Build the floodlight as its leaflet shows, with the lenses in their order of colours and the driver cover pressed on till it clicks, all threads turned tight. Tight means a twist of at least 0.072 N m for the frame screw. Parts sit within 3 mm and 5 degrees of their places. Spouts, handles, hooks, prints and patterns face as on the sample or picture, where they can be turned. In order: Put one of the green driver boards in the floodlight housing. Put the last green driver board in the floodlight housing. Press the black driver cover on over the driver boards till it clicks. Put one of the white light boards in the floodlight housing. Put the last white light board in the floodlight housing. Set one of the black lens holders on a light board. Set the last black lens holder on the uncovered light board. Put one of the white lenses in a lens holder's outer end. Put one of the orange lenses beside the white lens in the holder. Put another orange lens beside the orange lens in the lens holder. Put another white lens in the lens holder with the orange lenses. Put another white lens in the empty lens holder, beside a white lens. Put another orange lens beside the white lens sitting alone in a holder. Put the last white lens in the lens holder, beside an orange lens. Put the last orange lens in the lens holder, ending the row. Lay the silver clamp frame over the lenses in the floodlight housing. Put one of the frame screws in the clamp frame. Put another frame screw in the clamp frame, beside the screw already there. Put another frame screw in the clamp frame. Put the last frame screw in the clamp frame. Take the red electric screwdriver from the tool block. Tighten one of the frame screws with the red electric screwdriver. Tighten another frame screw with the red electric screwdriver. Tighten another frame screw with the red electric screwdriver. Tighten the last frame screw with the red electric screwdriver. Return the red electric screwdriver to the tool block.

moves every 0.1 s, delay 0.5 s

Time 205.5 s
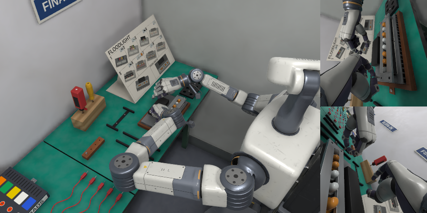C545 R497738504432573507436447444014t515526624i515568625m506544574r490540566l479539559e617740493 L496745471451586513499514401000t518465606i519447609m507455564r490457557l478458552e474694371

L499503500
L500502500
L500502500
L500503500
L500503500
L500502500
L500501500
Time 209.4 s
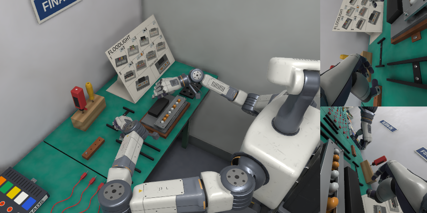C545 R497738504432573507436447444014t515526624i515568625m506544574r490540566l479539559e617740493 L453744450450586508508514401008t518469607i518437608m506457574r490460566l478461559e471687343

L458508480500497500500
L467510484500497501500
L480509490
hold
hold
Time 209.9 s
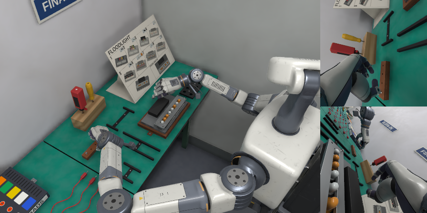C545 R497738504432573507436447444014t515526624i515568625m506544574r490540566l479539559e617740493 L429747437449586505513514402008t518469607i518437608m506457574r490460566l478461559e472685334

hold
L500500500
L500501500
L500506500
L500512501500500499500
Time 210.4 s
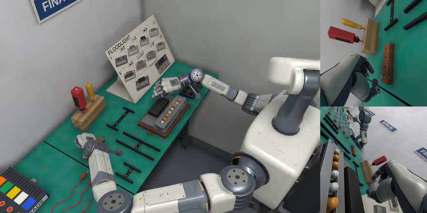C545 R497738504432573507436447444014t515526624i515568625m506544574r490540566l479539559e617740493 L417751432448586504516514402008t518469607i518437608m506457574r490460566l478461559e472685334

L500515500
L500514500
hold
hold
L500500500
Lt500495500i501506500
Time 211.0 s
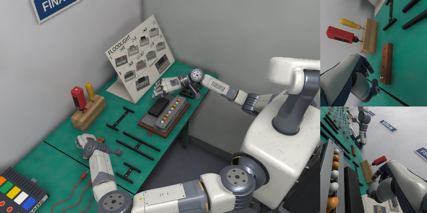C545 R497738504432573507436447444014t515526624i515568625m506544574r490540566l479539559e617740493 L417754432449586504516514402008t518469607i518437608m506457574r490460566l478461559e472687334

hold
hold
Li500506500
Li500506500
Lt500499500i501506499
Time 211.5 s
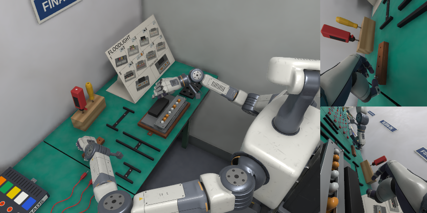C545 R497738504432573507436447444014t515526624i515568625m506544574r490540566l479539559e617740493 L417757432449586504516514402008t518469607i518437608m506457574r490460566l478461559e472688335

Lt500502499i500502498
Lt500499498i500503498m500500499
Lt501496497i501504497m500500497r500500497l501500498
hold
Lt500494498i501506497m500500497r500500497l501499497
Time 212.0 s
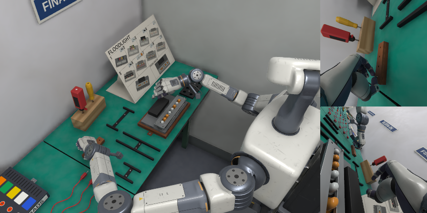C545 R497738504432573507436447444014t515526624i515568625m506544574r490540566l479539559e617740493 L417757432449586504516514402000t518464607i519445609m506457574r490460566l478461559e472688335

Lt500494497m500500497r500500497
Li501507497m500500497l501500498
Lt501494497m500500497r500500497l500500498
Lm500500497r500500497l500500498
L500500500
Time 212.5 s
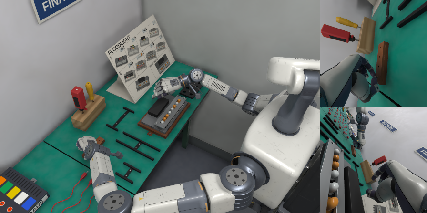C545 R497738504432573507436447444014t515526624i515568625m506544574r490540566l479539559e617740493 L417757432449586504516514402000t518465606i519447608m506456571r490460563l479461557e472688335

L500498500i501506496m500500497r500499497l500499498
L500494500t501495498i501505497m500500497l500499498
L500491500l500499498
L502490500m500499498r499499499
L510488503500501500500r499498499
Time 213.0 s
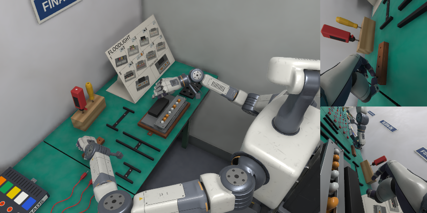C545 R497738504432573507436447444014t515526624i515568625m506544574r490540566l479539559e617740493 L417756432449586504516514402000t517465606i519447608m506456567r490460559l479460554e472688335

L522484506500502500500m500499500
L537483510500503500500r500499500
L549485512500503500500e501498494
L555488514500503500500e500499498
Re501498503 L556490514500503500500t500496498e500500501
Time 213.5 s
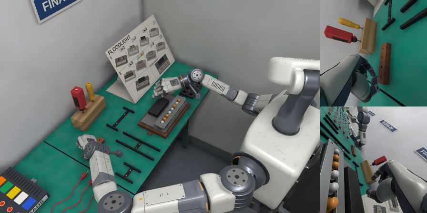C545 R497738504432573507436447444014t515526624i515568625m506544574r490540566l479539559e617740493 L418753432449586504516514402000t518465607i519447608m506456563r490459557l478459552e472687334

L556493514500504500500m500500501e499502505
L557493514500504500500i501504498
L557495514500504500500
L557495515500503500500
L557497515500503500500
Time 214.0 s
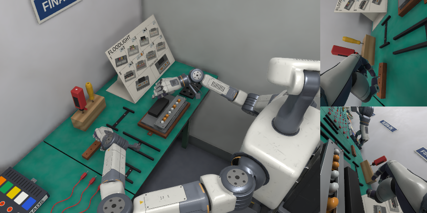C545 R497738504432573507436447444014t515526624i515568625m506544574r490540566l479539559e617740493 L439746437449586506511514402000t518465607i519447608m506455563r490457556l478459552e473685331

L556497515500504500500
L556498514500504499500e499505531
L554498513500504499500e500505533
L546500511e501507531
L534503508499502500500e502509525
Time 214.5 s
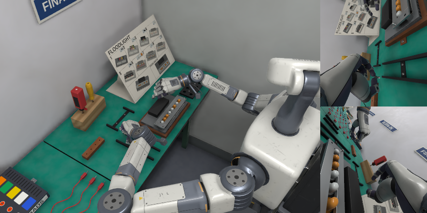C545 R497738504432573507436447444014t515526624i515568625m506544574r490540566l479539559e617740494 L467743445449586509505514401000t517465607i520447608m506455564r490457556l478459552e472688336

L519503505e501504515
hold
hold
hold
hold
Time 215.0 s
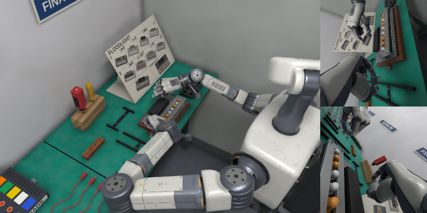C545 R497738504432573507436447444014t515526624i515568625m506544574r490540566l479539559e617740493 L494742452450586512500514401000t517465607i520447608m506455564r490457556l478459552e472692353

L504499508
L510498517
L516499527
L518501531
L515505526e507504532
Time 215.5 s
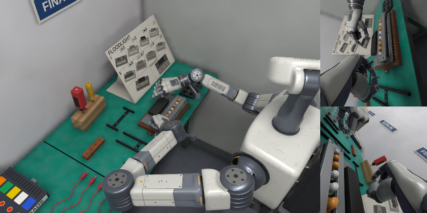C545 R497738504432573507436447444014t515526624i515568625m506544574r490540566l479539559e617739493 L496743452450586512499514401000t517465607i520447608m506455564r490457556l478459552e472692354

L511508517
L505507508
Lt502496498r500500501
hold
hold
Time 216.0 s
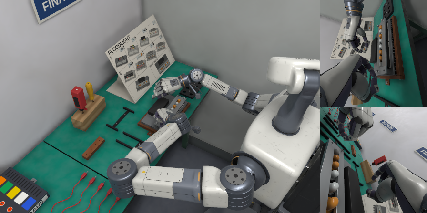C545 R497738504432573507436447444014t515526624i515568625m506544574r490540566l479539559e617739493 L501743463450586512499514401000t517465607i520447608m506455564r490457556l478459552e473694366

L500501499
L499502499
L499503499
hold
L500502500
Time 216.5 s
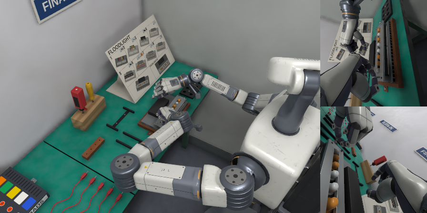C545 R497738504432573507436447444014t515526624i515568625m506544574r490540566l479539559e617740493 L503745466450586512499514401000t518466607i520447608m506455564r490458557l478459552e475695371

L500503500
L500503500
L500502500
L500501501
hold
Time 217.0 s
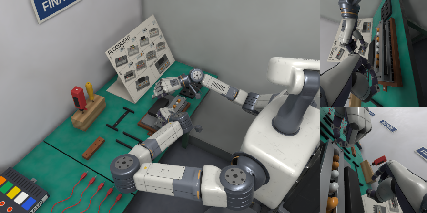C545 R497738504432573507436447444014t515526624i515568625m506544574r490540566l479539559e617740493 L503746466450586512499514401000t519466607i520447608m506455564r490458557l478459552e475696371

hold
hold
L500501499
L500502500t500497498i500503498
L500503500t500499499i500501499
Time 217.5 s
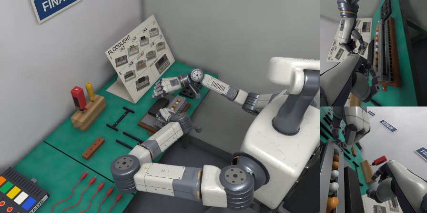C545 R497738504432573507436447444014t515526624i515568625m506544574r490540566l479539559e617740493 L503747466450586512499514401000t519466607i520447608m506455564r490458557l478459552e475696371

Lt500501500i500499500
Lt500504500i500497500
Lt500506501i500494500
Lt500503500i499491500m500501504r500502503l500501501
Lt499500500m500501507r500502504l501502506
L500499500i499496500m500501507r500503504
Lm500500506r500502503l500501503
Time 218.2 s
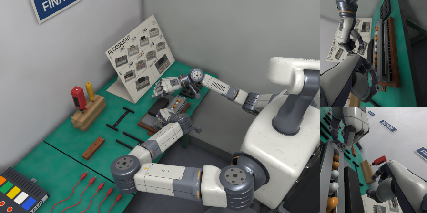C545 R497738504432573507436447444014t515526624i515568625m506544574r490540566l479539559e617740493 L503748466450586512499514401000t519466606i519447608m506455564r490458557l478459552e475697371

Lr500501503l500500502
Ll500500502
L500498500m500500501
L500489500r500499502
L500478500l500500501
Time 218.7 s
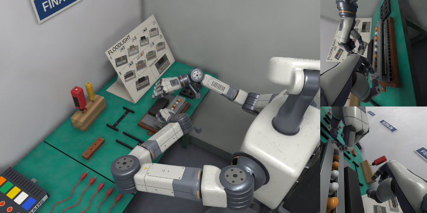C545 R497738504432573507436447444014t515526624i515568625m506544574r490540566l479539559e617740493 L503748466450586512499514401007t518469607i518438608m506456571r490460562l479461557e475697371

L500471500
L500474500e497483501
L500483500r500500501
L500494500
hold
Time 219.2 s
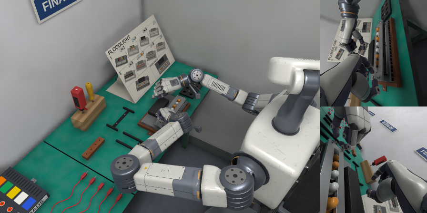C545 R497738504432573507436447444014t515526624i515568625m506544574r490540566l479539559e617740493 L503743466450586512499514401007t518469607i518437608m506456574r490460565l478461559e475695371

hold
Lt500500501i499499502m500500501
Lt500507509i498490511m499499512r500501505l501501501
Lt501519517i499475517m498486535r499499524l502503513
Lt501534516i503463513m497463547r497473550l499491538
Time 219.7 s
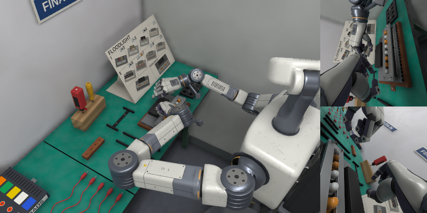C545 R497738504432573507436447444014t515526624i515568625m506544574r490540566l479539559e617740493 L503736466450586512499514401007t518469607i518437608m506456574r490460566l478461559e474690371

Lt500533509i503469505m498443538r497446550l493459547
Lt497525500i504485500m500457518r498436530l491438531
Li502494499m501474502r500462508l494445507
Lm500487499r501482498l499473495
Lr500492498l501488494
L498498500500500501500t499489501i500509501m500509500r500503499l501507503
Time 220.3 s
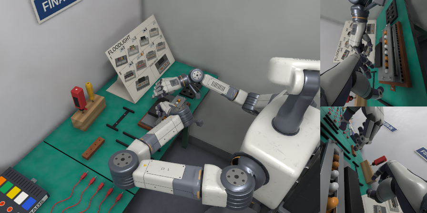C545 R497738504432573507436447444014t515526624i515568625m506544574r490540566l479539559e617740493 L503736466450586512499514401073t518500625i519401625m503424623r488439615l478453597e474690371

L490493501501502505500t499484501i500512501m500512500r500511500l500510504
L480487503501503509500t500485501i500513500m500512500
L466486504501505513500t500488500i500510500m500512500r500511500l500505502
L456488506501506516500t500494500i500510500m500510500r500510500l500503500
L450492506501507518500t500494500i500505500m500505500r500504500e495488481
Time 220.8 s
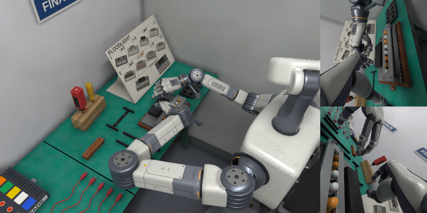C545 R497738504432573507436447444014t515526624i515568625m506544574r490540566l479539559e617740493 L503736466450586512499514401096t516512623i521395624m504395625r488396622l472399604e474690371

L450494506501506518500t500497500i500504500m500503500r500504500
L448495506501506519500t500495500i500501500m500501500
L450496506501507518500t499500500m500501500
L449497506502507518500t500496500i500503500m500502500
L448498506502506518500t500501500i500501500m500501500e499502489
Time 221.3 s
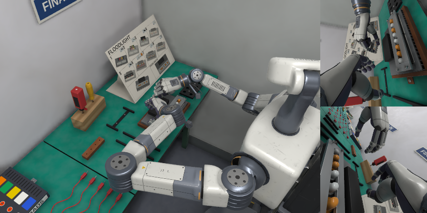C545 R497738504432573507436447444014t515526624i515568625m506544574r490540566l479539559e617740493 L488731468435574517489514402063t515492624i521414626m504415625r488414622l473413610e472686367

L449499506501506518500e499501491
L448498507501507518500e500505495
L449499507501507518500e501510495
L448499506502507518500e501513498
L448500506502507518500e502520500
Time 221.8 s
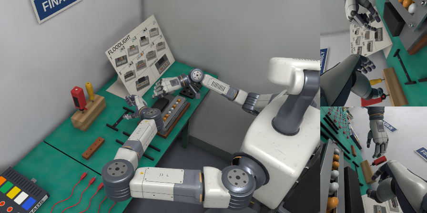C545 R497738504432573507436447444014t515526624i515568625m506544574r490540566l479539559e617740493 L462727471418551527474510404056t515488624i521417625m504417625r488416622l473414609e471684359

L451501506502506517500
L459500505501505514500
L471501503500504510500
L484499501500502506500
hold
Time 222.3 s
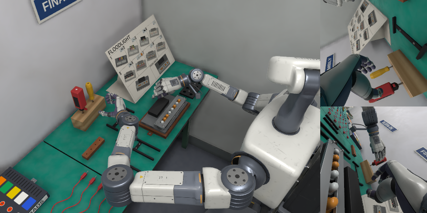C545 R497738504432573507436447444014t515526624i515568625m506544574r490540566l479539559e617739493 L436726475410523537462501408057t515489624i521417625m504417625r488416622l473414609e471687356

hold
hold
L500500501
L493500504
L486499508
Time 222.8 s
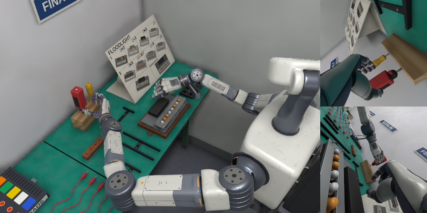C545 R497738504432573507436447444014t515526624i515568625m506544574r490540566l479539559e617740493 L420725476410506543456494410057t515489624i521417625m504417625r488416622l473414609e473698357

L481499510
L479499511
L477500512500501500500
L476498512
L476500511500500500500
L476500511
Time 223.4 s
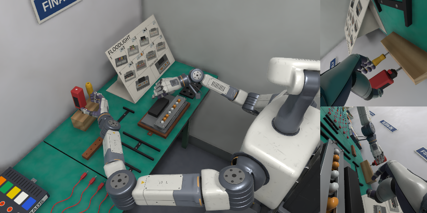C545 R497738504432573507436447444014t515526624i515568625m506544574r490540566l479539559e617740493 L417725478410506543456494410057t515489624i521417625m504417625r488416622l473414609e474699359

L479502510
L482502509
L490500505
L496500502
hold
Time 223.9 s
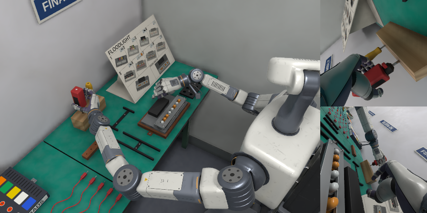C545 R497738504432573507436447444014t515526624i515568625m506544574r490540566l479539559e617740494 L406724484410506544456494411057t515489624i521417625m504417625r488416622l473414609e478708370

Lt500495500i500505500m500505500r500505500l500505500
hold
Li500505500m500505500r500505500l500505500
Lt500496500i500505500m500505500r500505500l500504500
Lt500496500i500505500m500505500r500505500l500505500
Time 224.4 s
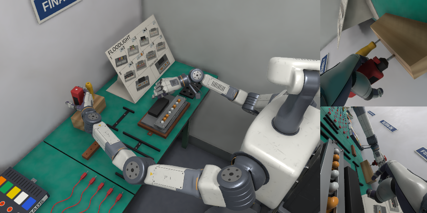C545 R497738504432573507436447444014t515526624i515568625m506544574r490540566l479539559e617740493 L399725487410506544456494411057t515489624i521417625m504417625r488416622l473414609e484712383

Lt500496500i500505500m500505500r500505500l500505500
Lt500496500i500505500m500505500r500506500l500505500
Lt500496500i500505500m500505500r500506500l500505500
Lt500496500i500506500m500505500r500506500l500505500
Lt500496500i500506500m500505500r500506500l500505500
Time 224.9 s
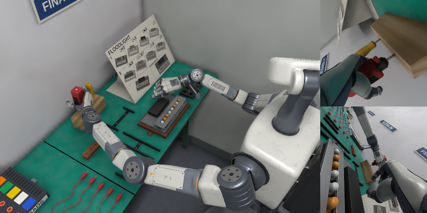C545 R497738504432573507436447444014t515526624i515568625m506544574r490540566l479539559e617740493 L399725487410506544456494410045t515484624i521424626m504424625r488423622l473421609e484712383

Lt500496500i500506500m500505500r500506500l500505500
Lt500495500i500506500m500505500r500506500l500505500
Lt500495500i500506500m500505500r500506500l500505500
Lt500495500i500506500m500505500r500506500l500505500
Lt499500500i500501500m500506500r500506500l500505500
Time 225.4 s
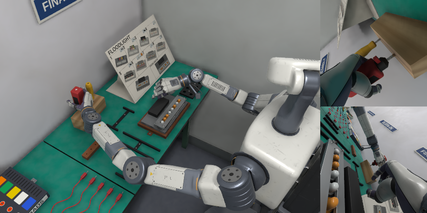C545 R497738504432573507436447444014t515526624i515568625m506544574r490540566l479539559e617740493 L399725487410506544456494410032t515478624i521431626m504431625r488431622l473428609e484712383

Lm500506500r500506499l500501500
Lm500506500r500506499l500499500
Lt500499499m500506499r500506500
Lt500497499i500503499m500503499r500503500l500501500
Lt501481495i500511497m500503498
